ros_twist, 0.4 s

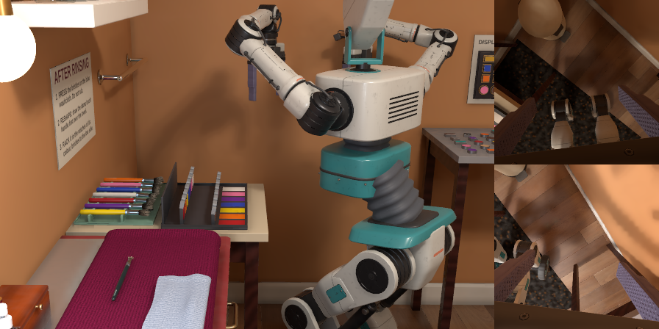R 340 -413 214, 0 0 -100, 0 -100 0, 128. L 440 -16 238, 0 0 -100, 0 -100 0, 128. Base. Camera -825 1504 580, 64 -72 -28, -75 -67 1

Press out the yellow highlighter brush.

right_twist: {linear: {x: 0.000, y: 0.000, z: 0.000}, angular: {x: 0.00, y: 0.00, z: 0.00}}
right_gripper: {position: 0.128}
left_twist: {linear: {x: 0.000, y: 0.000, z: 0.000}, angular: {x: 0.00, y: 0.00, z: 0.00}}
left_gripper: {position: 0.128}
cmd_vel: {linear: {x: 0.000, y: 0.000}, angular: {z: 0.605}}
